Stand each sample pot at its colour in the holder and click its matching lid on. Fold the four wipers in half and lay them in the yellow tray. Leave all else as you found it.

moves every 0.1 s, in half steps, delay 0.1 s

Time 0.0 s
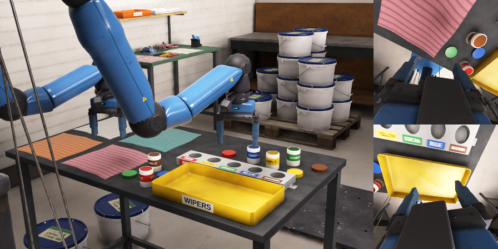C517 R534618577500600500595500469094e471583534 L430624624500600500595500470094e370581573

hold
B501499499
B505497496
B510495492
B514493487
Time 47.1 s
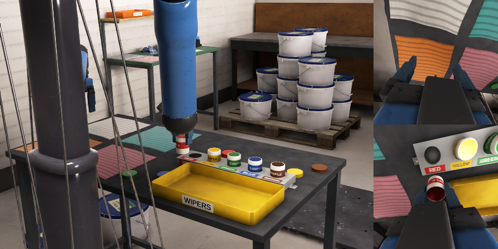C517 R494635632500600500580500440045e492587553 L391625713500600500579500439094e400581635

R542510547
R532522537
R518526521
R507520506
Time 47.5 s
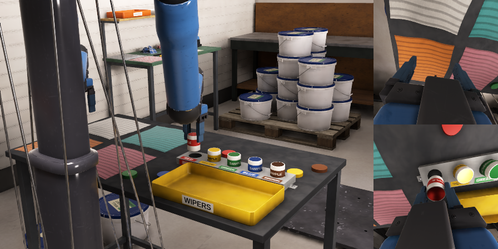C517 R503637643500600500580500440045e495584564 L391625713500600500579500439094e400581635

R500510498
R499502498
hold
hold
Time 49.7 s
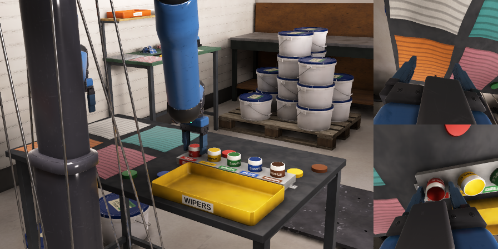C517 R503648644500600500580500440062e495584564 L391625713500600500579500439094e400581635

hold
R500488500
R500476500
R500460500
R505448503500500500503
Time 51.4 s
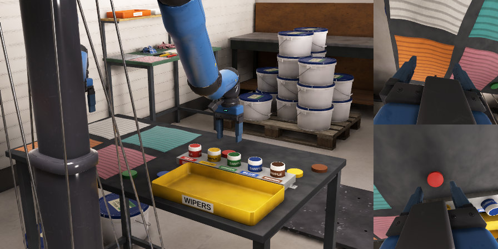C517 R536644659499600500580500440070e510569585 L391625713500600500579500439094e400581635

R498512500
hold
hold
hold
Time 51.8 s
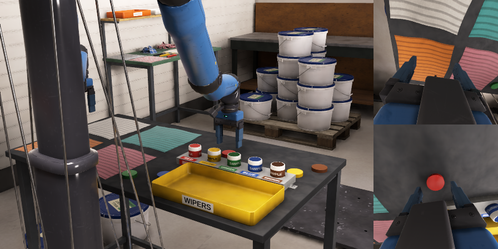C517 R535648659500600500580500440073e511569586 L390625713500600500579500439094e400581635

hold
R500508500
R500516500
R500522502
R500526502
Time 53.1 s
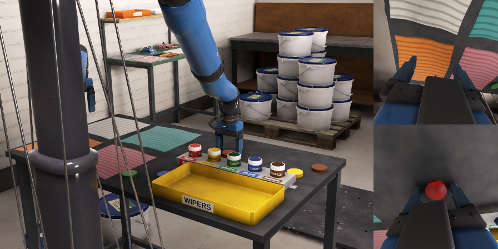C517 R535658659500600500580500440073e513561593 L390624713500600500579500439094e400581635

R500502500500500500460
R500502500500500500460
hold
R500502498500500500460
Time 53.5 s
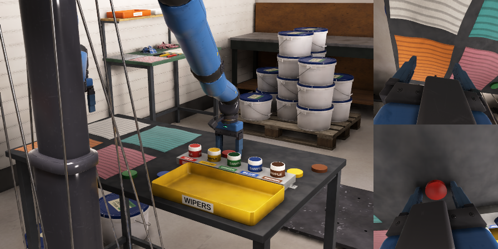C517 R535658659500600500580500440070e513561593 L390624713500600500579500439094e400581635

R500502498500500500460
R500502498500500500490
R500502498500500500490
R500502498500500500490
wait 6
R500492500
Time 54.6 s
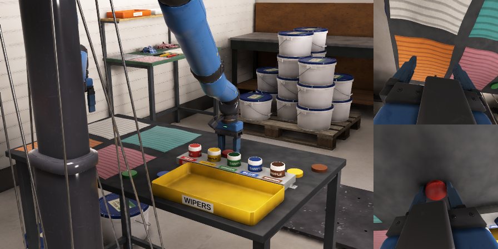C517 R535658659500600500580500440052e513562593 L390625713500600500579500439094e400581635

R500480498
R500460498
R500444498
R498432500
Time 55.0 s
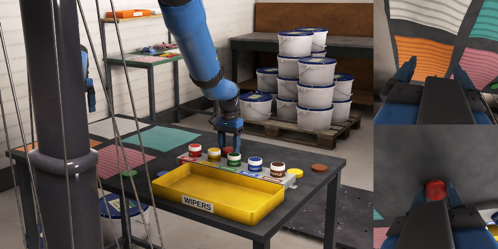C517 R536654659500600500580500440052e511566588 L391625713500600500579500439094e400581635

R496428499
R485432494
R472442487
R454464479
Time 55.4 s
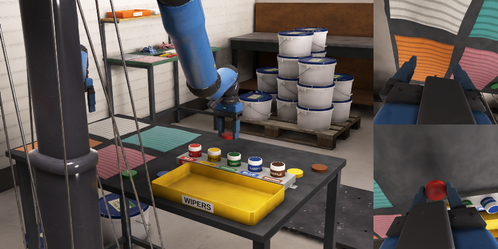C517 R534639658500600500580500440052e509571583 L391625713500600500579500439094e400581635

R437482470
R432492467
R430494467
R431496469
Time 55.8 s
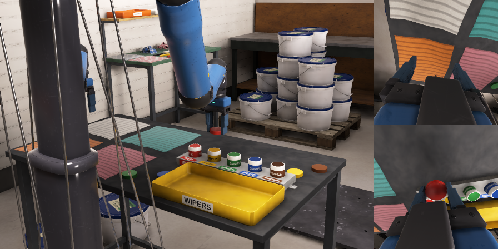C517 R522633653500600500580500440052e502578575 L391625713500600500579500439094e400581635

R433496469
R439500473
R450504476
R471512485
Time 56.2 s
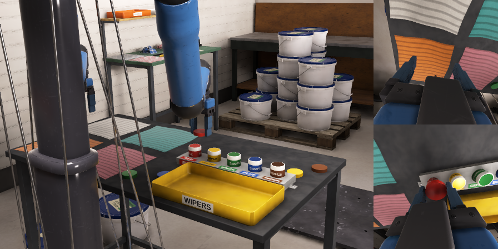C517 R507633646500600500580500440052e496582567 L391625713500600500579500439094e400581635

R487516495
R496512499
hold
hold
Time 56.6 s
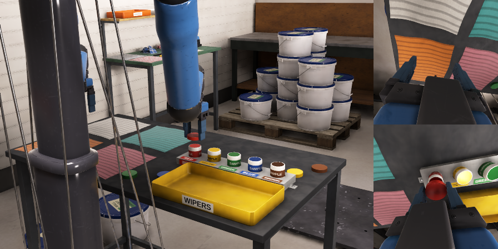C517 R503635644500600500580500440052e495583565 L390624713500600500579500439094e400581635

hold
R500504500
R500510500
R500514498
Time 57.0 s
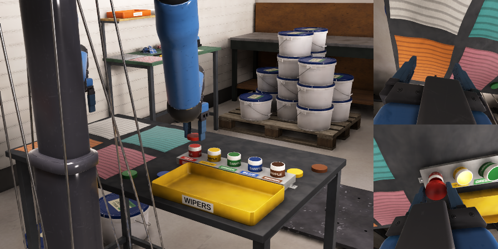C517 R503636644500600500580500440052e495583565 L391625713500600500579500439094e400581635

R500516498
R500518500
R500518500
R500516500
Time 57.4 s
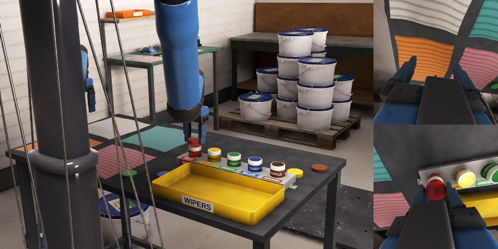C517 R503639644500600500580500440052e495584565 L391625713500600500579500439094e400581635

R500516500
R500516500
R500512500
R500506500
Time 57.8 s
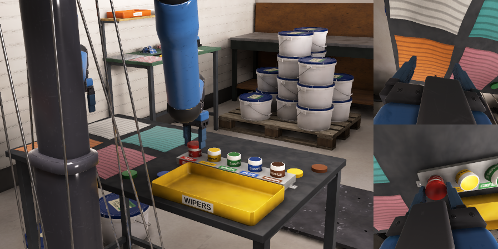C517 R503643644500600500580500440052e495584565 L391625713500600500579500439094e400581635

R500502500
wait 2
R500502498
R500504498
R500506498
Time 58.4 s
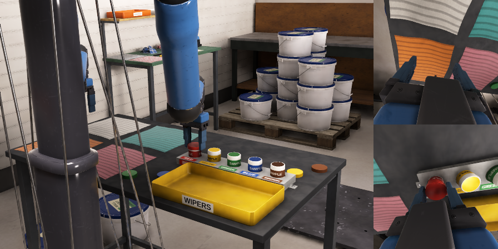C517 R503644644500600500580500440052e495584565 L390625713500600500579500439094e400581635

R500508500
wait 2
R500510498
R500514498
R500516498
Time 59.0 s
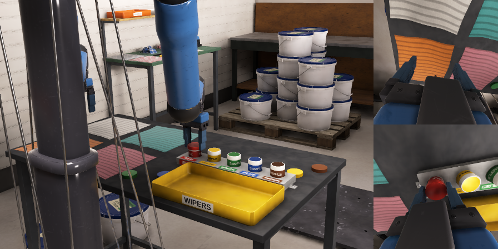C517 R503644644500600500580500440052e495583565 L390624713500600500579500439094e400581635

R500518498
hold
hold
hold
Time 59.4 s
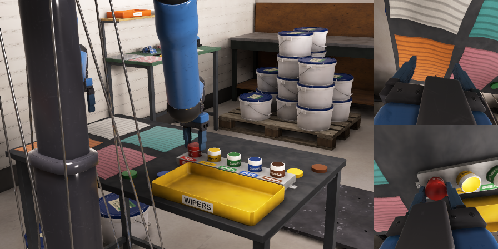C517 R503645644500600500580500440052e495583565 L390624713500600500579500439094e400581635

R500512498
R500506498
R500500498
R499494498
R499488498
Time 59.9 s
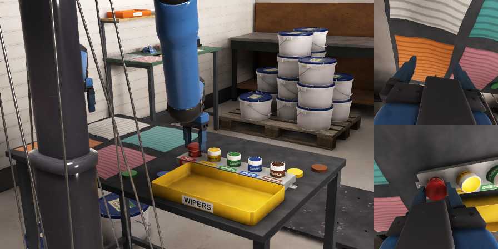C517 R503645644500600500580500440052e495584565 L390625713500600500579500439094e400581635

R499484498
hold
hold
hold
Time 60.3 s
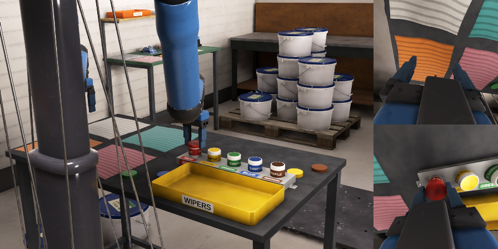C517 R503643644500600500580500440052e495584564 L391624713500600500579500439094e400581635

hold
R500504500
R500508500
R500508498
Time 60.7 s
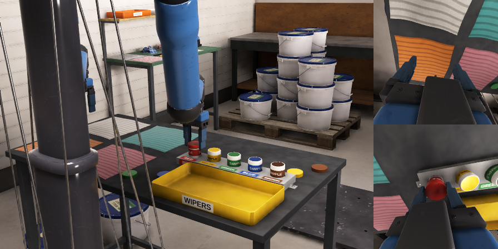C517 R503644644500600500580500440052e495584564 L391625713500600500579500439094e400581635

R500506498
R498504500
hold
hold
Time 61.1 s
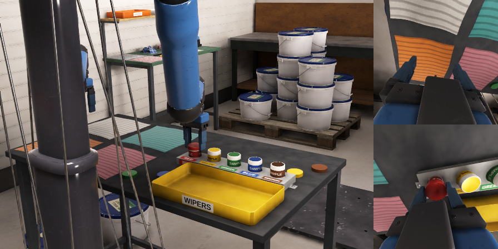C517 R503645644500600500580500440052e495584564 L391625713500600500579500439094e400581635

hold
R500500498500500500514
hold
hold
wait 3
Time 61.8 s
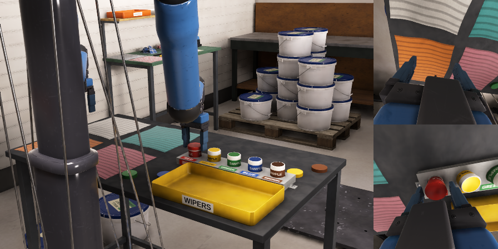C517 R503645644500600500580500440066e495584564 L390625713500600500579500439094e400581635

hold
hold
R500488500
R498476500
R497458497
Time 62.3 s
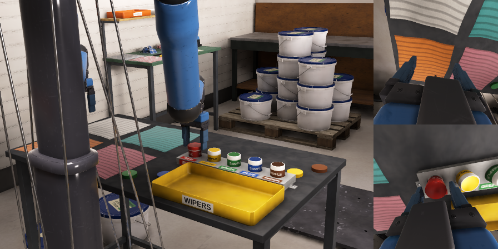C517 R503644644500600500580500440066e495584564 L391625713500600500579500439094e400581635

R492446490500498500500
R484458480500486500500
R476480472500472500500
R472494464500466500500
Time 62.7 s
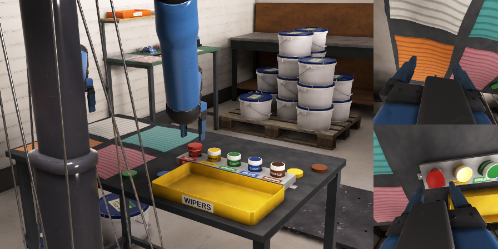C517 R501634642500600500582500443066e494584562 L391625713500600500579500439094e400581635

R468500461498466501500
R467504459498466501500
R465504459500464500500
R465504459500464500500
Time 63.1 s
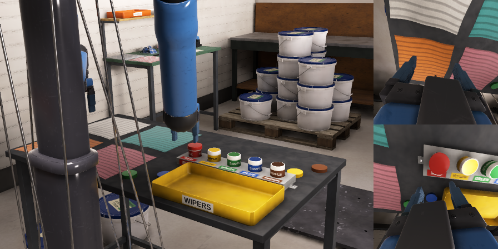C517 R494634632500600500595500470066e492587555 L391625713500600500579500439094e400581635

R467504459500466500500
R467502459500466500500
R467502459500464500500
R467504459500464500500
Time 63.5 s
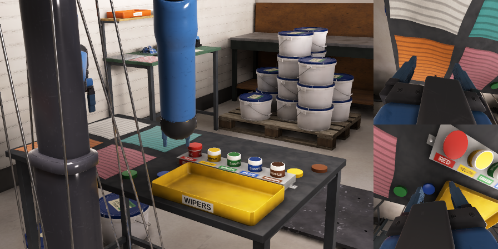C517 R486635623500600500600500497066e490589545 L391625713500600500579500439094e400581635

R467504459500466500500
R470508464500466502500
R475514469498468501500
R481532477498480500500
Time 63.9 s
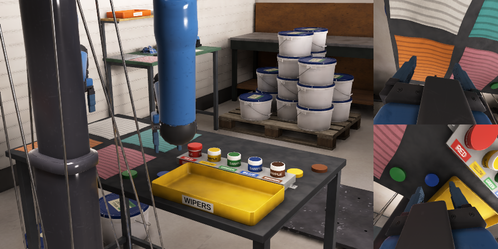C517 R479636615500600500597500524066e490590537 L390625713500600500579500439094e400581635

R487546485500490500500
R492542492
R497528497
hold
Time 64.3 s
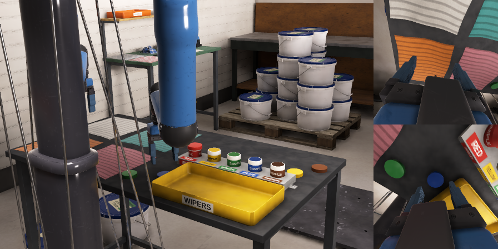C517 R476645612500600500595500531066e490591534 L391625713500600500579500439094e400581635

R502502500
R502500500
hold
hold
R500508500
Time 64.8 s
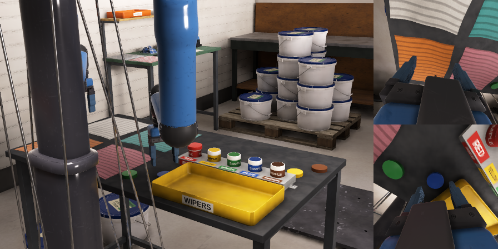C517 R477646612500600500595500531066e490591533 L391625713500600500579500439094e400581635

R500518500
R498528501
R498532501
R500534500
